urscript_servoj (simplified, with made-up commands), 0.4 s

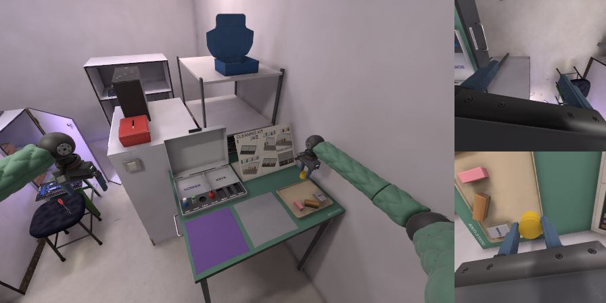R joints 35 51 -35 79 58 -90 89, 806 -580 125, 0 0 -100, 97 22 0, 38. L joints 44 62 -45 109 73 -99 37, 704 436 308, 0 0 -100, 0 100 0, 110. Torso joints 930. Base. Head -10 37. Camera 149 -16 853, 78 -14 -61, -17 -98 0
right: servoj([0.6149, 0.8867, -0.6056, 1.3723, 1.0112, -1.5732, 1.5459])
right: rq_move(167)
left: servoj([0.7764, 1.0895, -0.7807, 1.9091, 1.2655, -1.7263, 0.6543])
left: rq_move(0)
set_torso([0.930])
set_base([0.000, 0.000, 0.0000])
set_head([-0.1743, 0.6451])

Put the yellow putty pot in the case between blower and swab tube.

right: servoj([0.6196, 0.8239, -0.6493, 1.4819, 0.9744, -1.6157, 1.6963])
right: rq_move(178)
left: servoj([0.7764, 1.0908, -0.7799, 1.9112, 1.2665, -1.7264, 0.6552])
set_base([0.000, 0.000, -0.0003])
